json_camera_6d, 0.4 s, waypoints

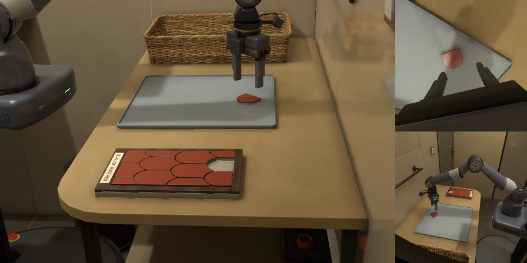R 129 -134 1415, 4 91 42, 63 30 -72, 69. Base. Camera 1355, -5 -91 -42
{"arm": {"position": [0.129, -0.134, 1.415], "rotation": [0.776, -0.298, 0.556, 0.630, 0.303, -0.715], "gripper": 0.069}, "base": [0.000, 0.000, 0.000]}

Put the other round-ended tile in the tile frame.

{"arm": {"position": [0.138, -0.125, 1.456], "rotation": [0.731, -0.324, 0.600, 0.680, 0.289, -0.673], "gripper": 0.069}, "base": [0.000, 0.000, 0.000]}
